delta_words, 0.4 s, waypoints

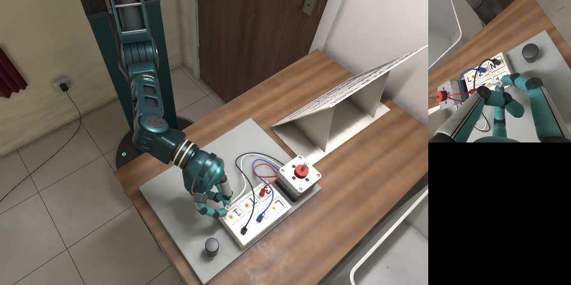R 42 651 237, 48 78 -40, -76 60 25, 21, tips 0 29 104, 11 7 149, -12 7 149. Base. Camera 1607, 2 84 54, 100 -2 0

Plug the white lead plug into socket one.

R right 12 down 5 near 5 tipaway 3 cw 10 tipright 15 close 15t500500500i486492491m514492491 B500500500
